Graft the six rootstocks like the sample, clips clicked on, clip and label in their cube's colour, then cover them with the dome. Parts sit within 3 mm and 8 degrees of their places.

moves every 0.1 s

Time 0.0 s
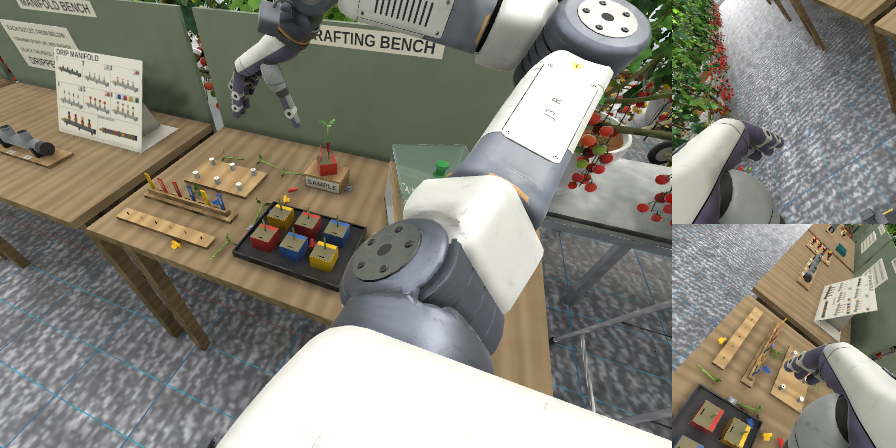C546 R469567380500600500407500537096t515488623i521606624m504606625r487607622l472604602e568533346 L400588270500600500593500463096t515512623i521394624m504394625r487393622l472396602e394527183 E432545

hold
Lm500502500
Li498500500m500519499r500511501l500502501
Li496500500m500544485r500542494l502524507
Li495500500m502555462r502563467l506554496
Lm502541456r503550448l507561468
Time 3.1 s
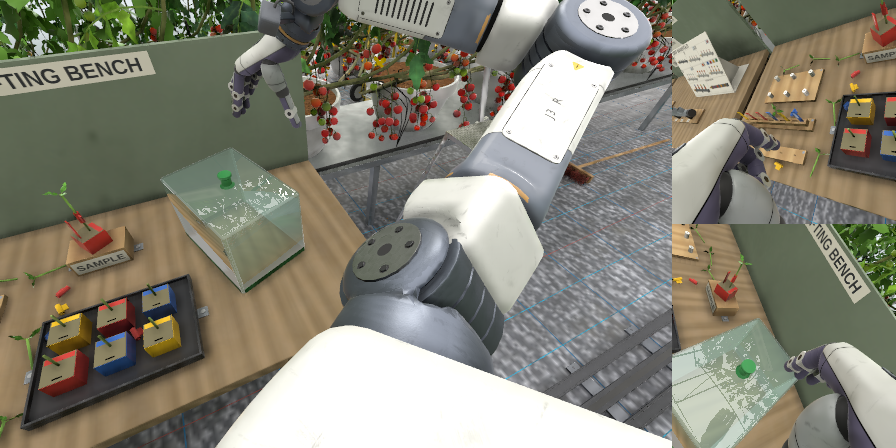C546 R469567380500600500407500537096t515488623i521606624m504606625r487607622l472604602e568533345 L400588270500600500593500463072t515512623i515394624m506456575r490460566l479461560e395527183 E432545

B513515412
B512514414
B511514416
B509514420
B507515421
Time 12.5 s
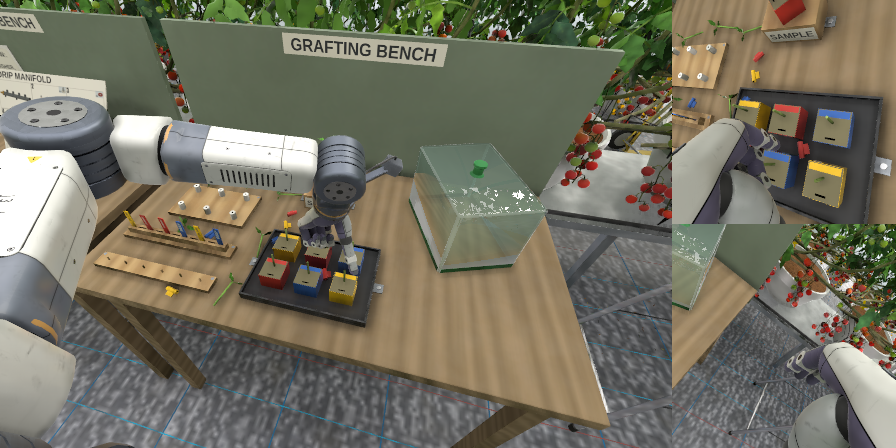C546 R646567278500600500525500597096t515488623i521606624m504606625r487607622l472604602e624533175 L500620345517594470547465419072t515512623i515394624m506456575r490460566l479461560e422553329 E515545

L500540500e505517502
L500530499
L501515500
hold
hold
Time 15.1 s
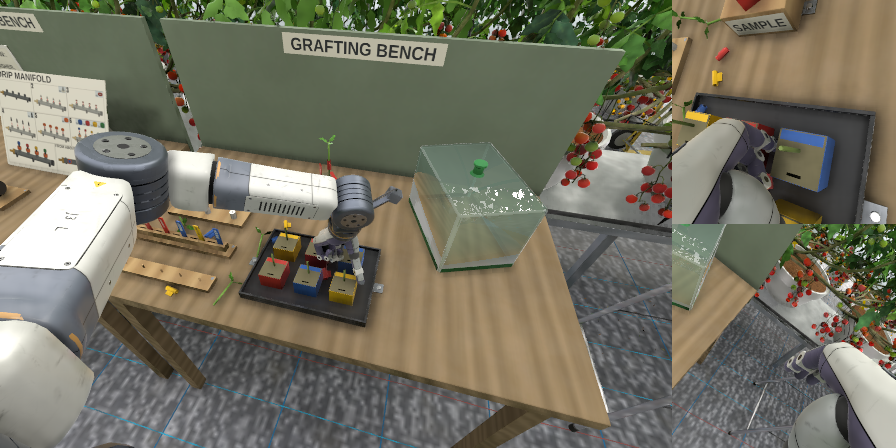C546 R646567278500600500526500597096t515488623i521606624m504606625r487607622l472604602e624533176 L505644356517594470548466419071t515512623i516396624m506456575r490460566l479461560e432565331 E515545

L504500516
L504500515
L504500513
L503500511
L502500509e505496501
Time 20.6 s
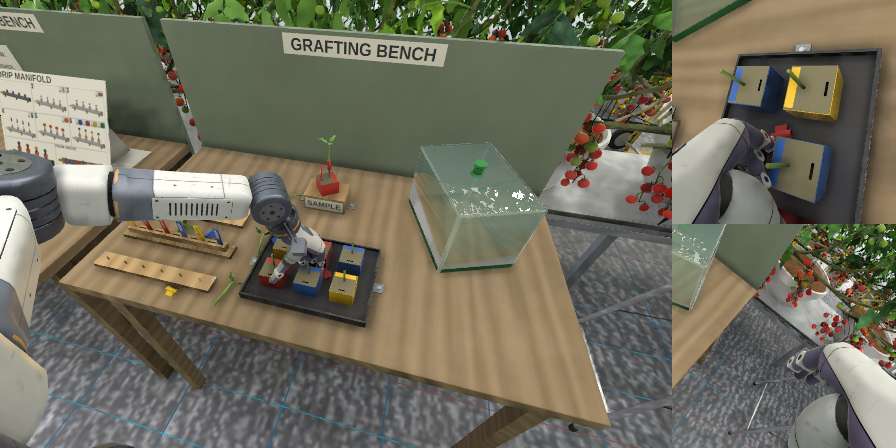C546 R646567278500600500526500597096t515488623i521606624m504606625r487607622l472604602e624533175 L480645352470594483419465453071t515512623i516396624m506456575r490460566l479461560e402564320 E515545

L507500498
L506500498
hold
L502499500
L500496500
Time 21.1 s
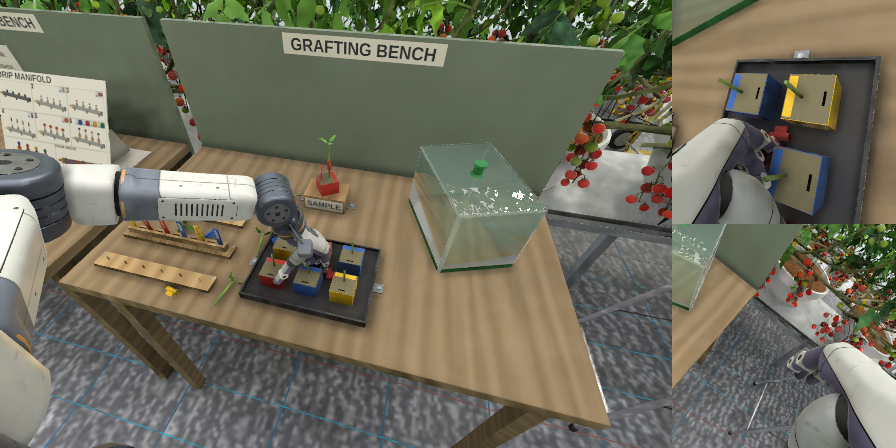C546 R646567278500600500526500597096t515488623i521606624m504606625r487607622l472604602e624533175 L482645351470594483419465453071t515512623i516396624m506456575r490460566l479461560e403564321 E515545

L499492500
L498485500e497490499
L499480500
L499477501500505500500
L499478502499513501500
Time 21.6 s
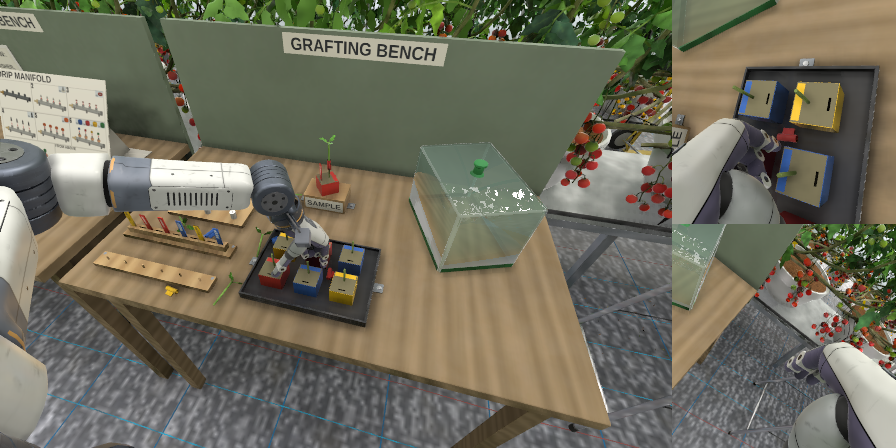C546 R646567278500600500526500597096t515488623i521606624m504606625r487607622l472604602e624533176 L481637351470594484418466454071t515512623i516396624m506456575r490460566l479461560e402560320 E515545

L498481505500526502500
L499486506500536503500
L501491508500543503500
L504494508500547503500e517497510
L506499508500548503500
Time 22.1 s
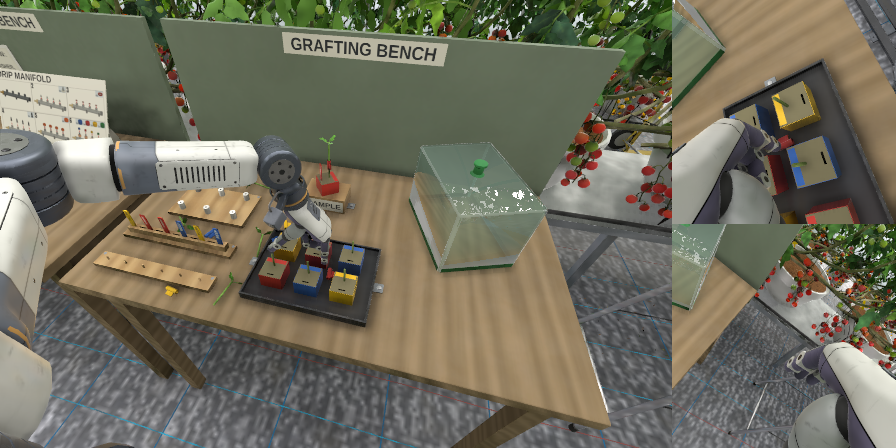C546 R646567278500600500526500597096t515488623i521606624m504606625r487607622l472604602e624533175 L481631355462592504408462507071t515512623i516396624m506456575r490460566l479461560e406559323 E515545

L508501507500546503500
L509504505500540503500
L508505504500534503500
L507505503501525502500
L505504501500517501500
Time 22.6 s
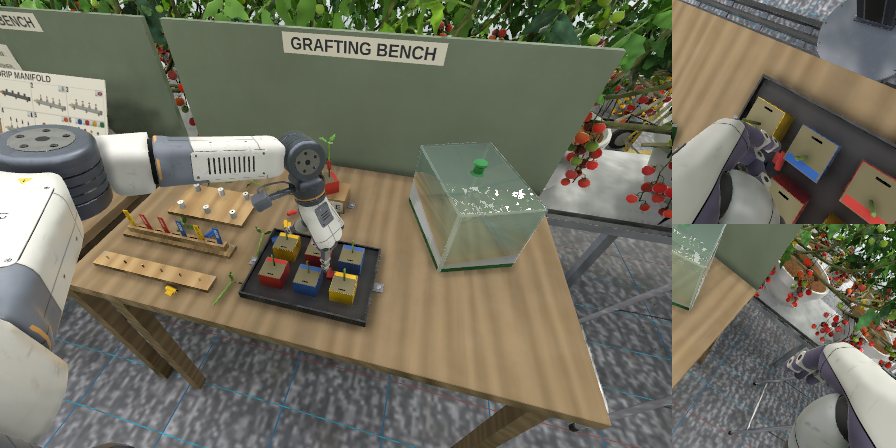C546 R646567278500600500526500597096t515488623i521606624m504606625r487607622l472604602e624533176 L485632358468591527431458559071t515512623i516396624m506456575r490460566l479461560e416560327 E515545

L503502500500509500500e505499502
hold
hold
hold
L500506501
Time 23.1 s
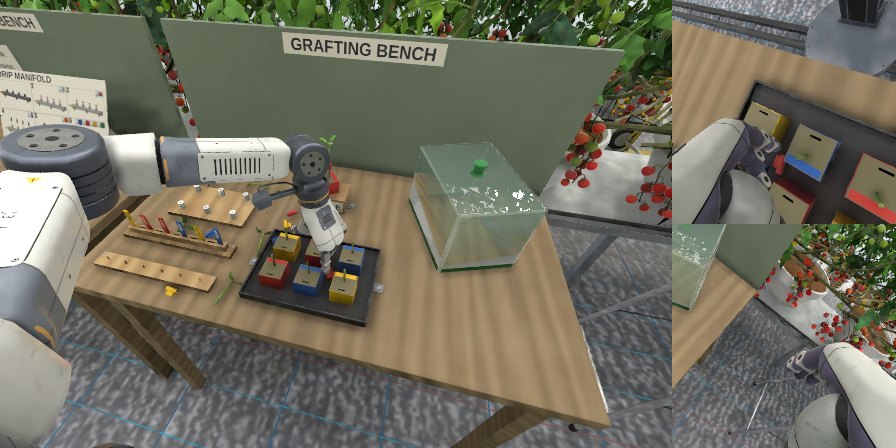C546 R646567278500600500525500597096t515488623i521606624m504606625r487607622l472604602e624533176 L486633358470591529436458564071t515512623i516396624m506456575r490460566l479461560e417560328 E515545

L500513501501499500500
L500518501
L501519501
L501517500
L500515499
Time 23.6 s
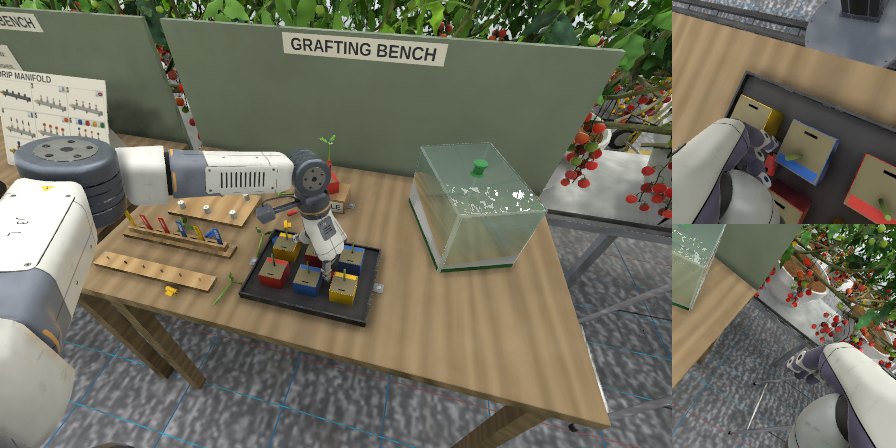C546 R646567278500600500526500597096t515488623i521606624m504606625r487607622l472604602e624533175 L486641359470591530435457563071t515512623i516396624m506456575r490460566l479461560e418564328 E515545

L500511500
L500508500
L501504503
L501502507
L503500511
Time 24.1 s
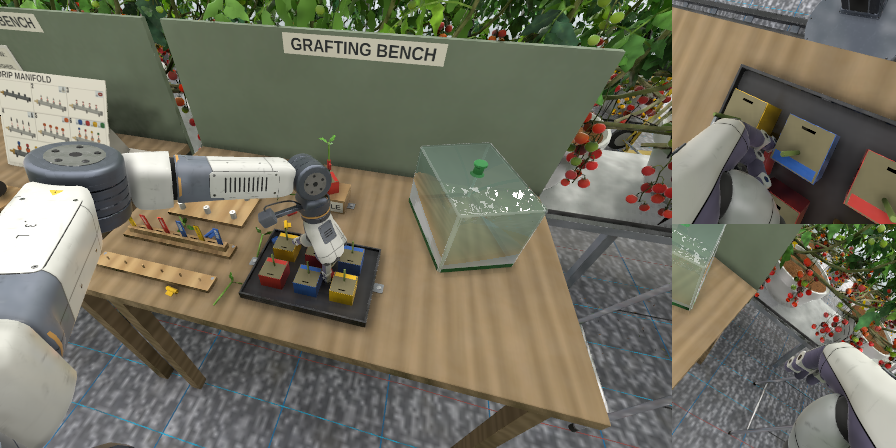C546 R646567278500600500526500597096t515488623i521606624m504606625r487607622l472604602e624533176 L486644360470590530435457563071t515512623i516396624m506456575r490460566l479461560e419566328 E515545

L504500514e511498504
L505500516
L504500518
L504500518
L504500517
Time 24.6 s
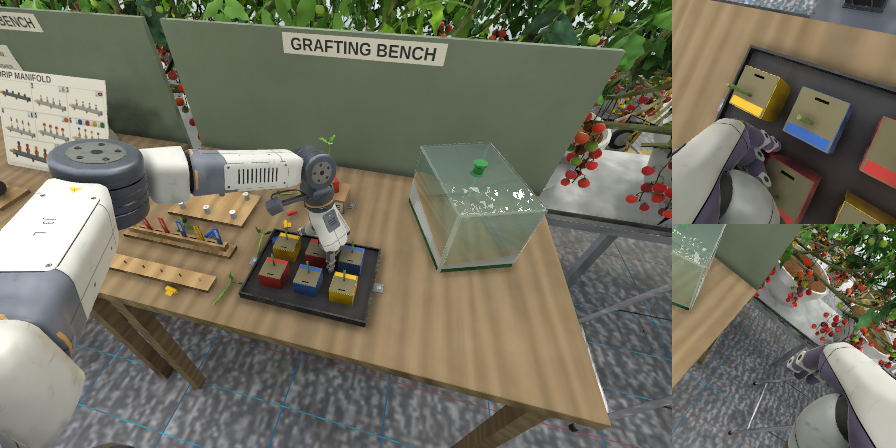C546 R646567278500600500526500597096t515488623i521606624m504606625r487607622l472604602e624533176 L488643368470591530435458563071t515512623i516396624m506456575r490460566l479461560e424566329 E515545

L504500517
L504500517
L504500517
L505500517
L504500515
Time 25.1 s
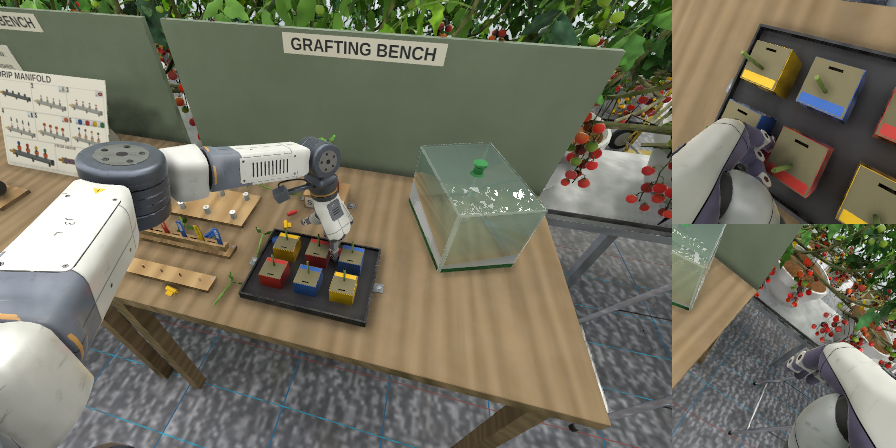C546 R646567278500600500526500597096t515488623i521606624m504606625r487607622l472604602e624533176 L490643376470591530435458563071t515512623i516396624m506456575r490460566l479461560e431568331 E515545

L504500513
L502500510
L502499508
L500497503
L500493499
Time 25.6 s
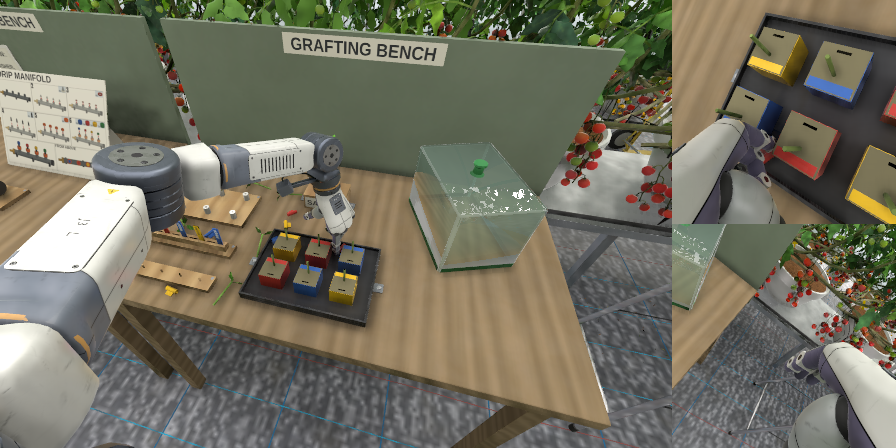C546 R646567278500600500526500597096t515488623i521606624m504606625r487607622l472604602e624533175 L491643380470591530435458564071t515512623i516396624m506456575r490460566l479461560e435568331 E515545

L499486498
L499480499e496486501
L500476500
L500476500
L500483500
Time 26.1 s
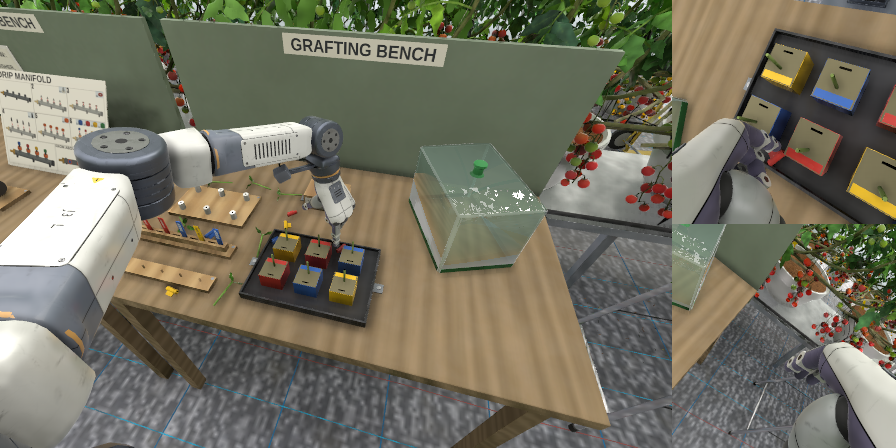C546 R646567278500600500526500597096t515488623i521606624m504606625r487607622l472604602e624533175 L491634380470590530435457563071t515512623i516396624m506456575r490460566l479461560e433563332 E515545

hold
hold
hold
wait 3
L501501500
hold
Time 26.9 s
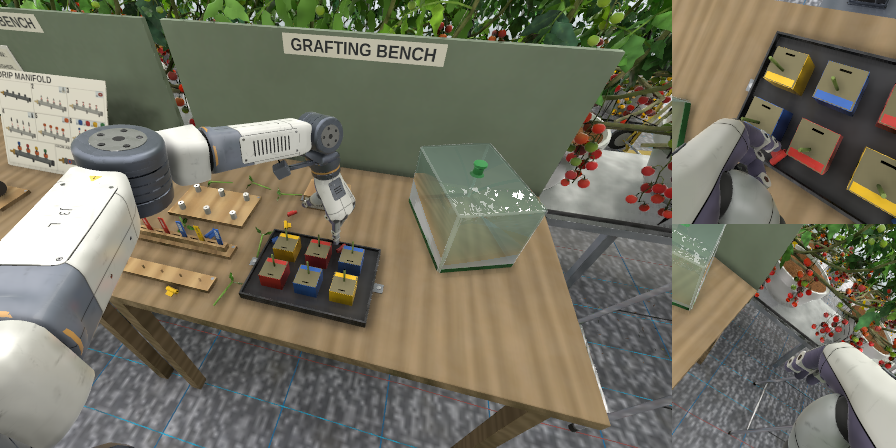C546 R646567278500600500526500597096t515488623i521606624m504606625r487607622l472604602e624533175 L491633380470591530435457563071t515512623i516396624m506456575r490460566l479461560e433562332 E515545

hold
hold
L501491499499498498500t500495501i499505501
L504484499497494496500t500488501i499512501
L510486499494487490500t500487501i500512500
L517496498491482485500t500489498
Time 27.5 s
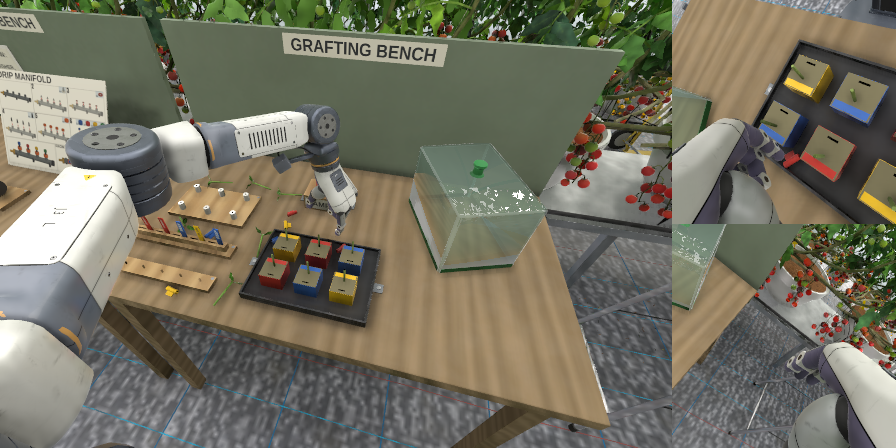C546 R646567278500600500526500597096t515488623i521606624m504606625r487607622l472604602e624533176 L493628379473593525428464560054t515502624i515409626m506456575r490460566l479461560e432562332 E515545

L521507497489477482500t500490493i500508489
L523515497488476481500t500487484i500511482e494521497
L519523497490478482500t501489485i501510484
L514526498492483486500t501489489i502509492
L508525499495489491500t501490496i501507499
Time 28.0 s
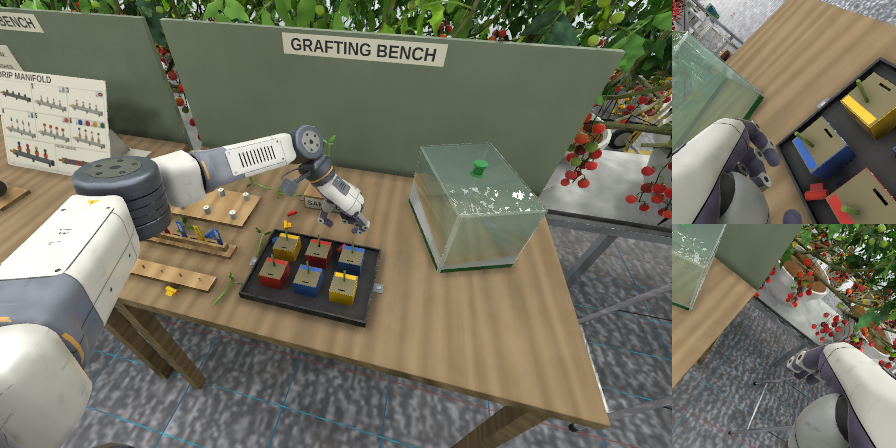C546 R646567278500600500526500597096t515488623i521606624m504606625r487607622l472604602e624533175 L504637377497600501405497531026t517482607i517425608m506456575r490460566l479461560e429572330 E515545

L504521500t500493497i501507498m500500498r500500499l500500499
L502513499500499498500t500497500i500504500m500500499r500500499l500501500
Li500503500r501500500
Lm500500501r500500501l500500501
L499500500t500499499i500502499r500500501
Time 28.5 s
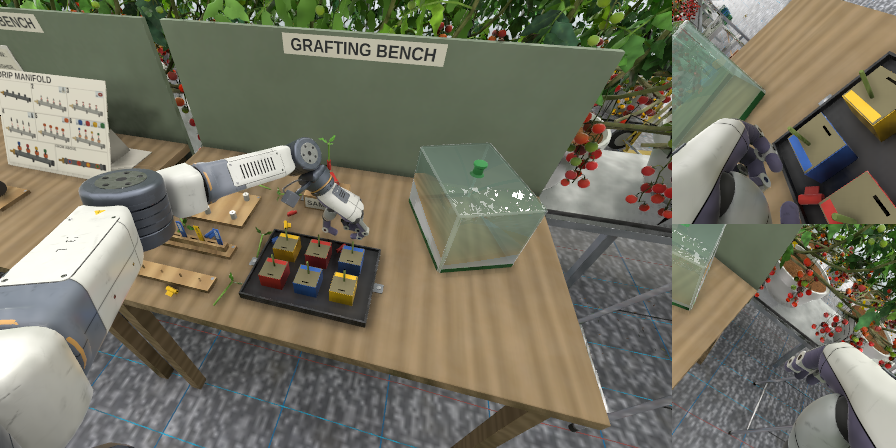C546 R646567278500600500526500597096t515488623i521606624m504606625r487607622l472604602e624533175 L505642376500600500404500529018t517477607i517431608m506456574r490460566l479461560e429576329 E515545

Lt501491497i502510496m500500498r500500498l500499498
Lt500499500i500501500m500500501r500500499l501500500
L500501500t500500501i499497502m500500501
L499507501i499495502r500500501l500500501
L499514501
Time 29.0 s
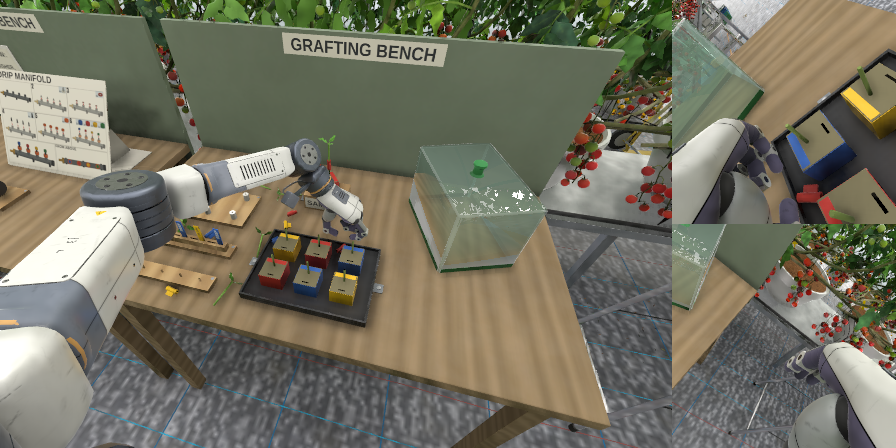C546 R646567278500600500526500597096t515488623i521606624m504606625r487607622l472604602e624533176 L504643377500600500404500529015t517474607i517432608m506456574r490460566l479461560e429577329 E515545

L499520501
L500522500500500501500
L500520500
L500517500
L500513500e503503499
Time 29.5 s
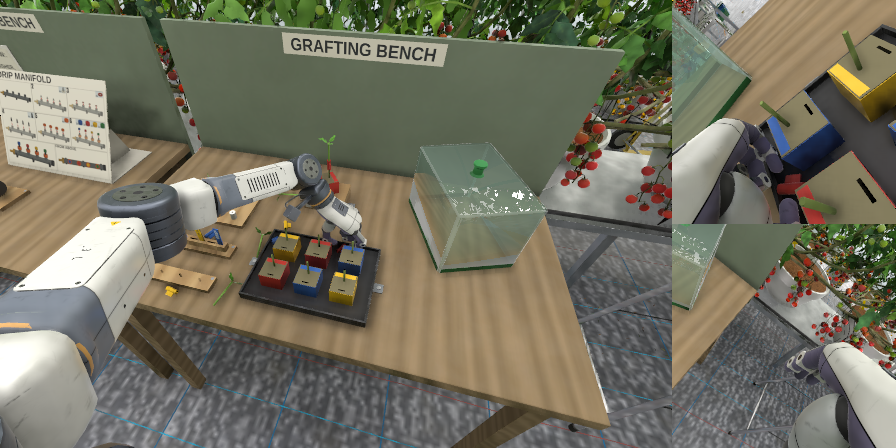C546 R646567278500600500526500597096t515488623i521606624m504606625r487607622l472604602e624533175 L504652377499600500404499529016t517474607i517432608m506456574r490460566l478461560e432582328 E515545

L500509500
hold
hold
hold
Lt501495500i501504501
hold
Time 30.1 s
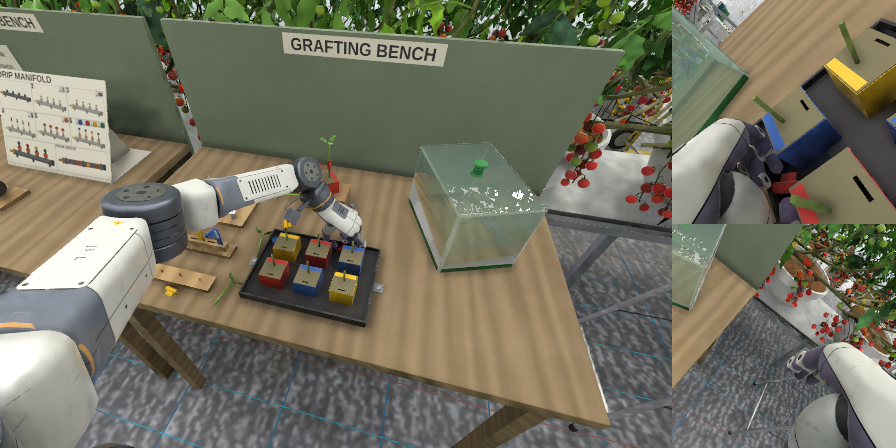C546 R646567278500600500526500597096t515488623i521606624m504606625r487607622l472604602e624533176 L504654377499600500404499529014t517474607i517433607m506456574r490460566l478461560e433582328 E515545

Li500505501
Li500505500
Lt500499500i500505500
Lt499502499i500501499
Lt500499498i501502498m500500498r500500498l500500499
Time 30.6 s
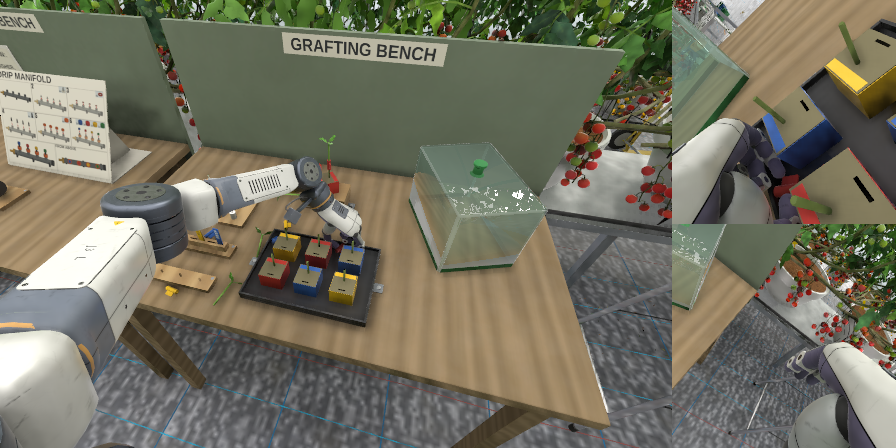C546 R646567278500600500526500597096t515488623i521606624m504606625r487607622l472604602e624533176 L504654377499600500404499529009t517471606i518438608m506456574r490460566l478461560e433582328 E515545

Lt500498498i501502498m500500497r500500497l501500497
Li500503500m500500497
L500499500t500498500m500500497r500500497l501500497
L500498500i500503500m500500497r500500497
L500497500t500497500i501504499m500500497r500500497l500500498
